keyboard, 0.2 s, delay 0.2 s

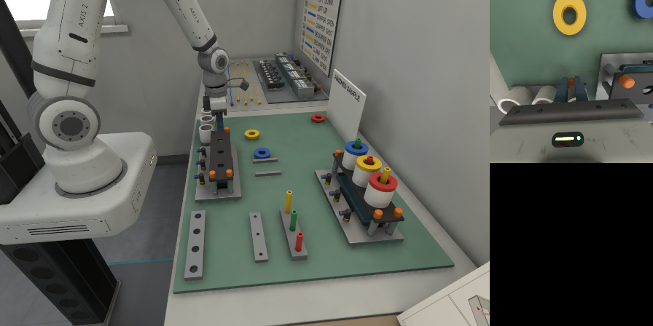R -96 430 779, 0 100 0, 14 0 -99, 13. Base. Camera 1302, -2 59 80, 100 3 0

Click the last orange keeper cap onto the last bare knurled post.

> a5 r14 s34 x13
